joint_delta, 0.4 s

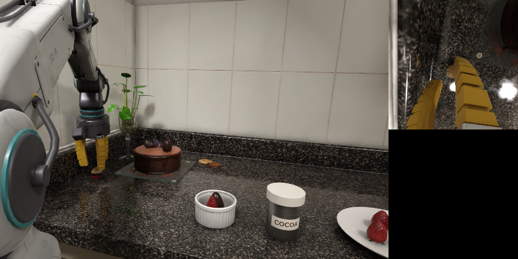R joints -28 54 68 50 0, 564 269 45, 12 6 -99, 47 -88 0, 44. Torso joints 542. Camera -41 -199 297, 94 27 -19, 28 -96 3

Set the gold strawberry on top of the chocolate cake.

R499534496469501498
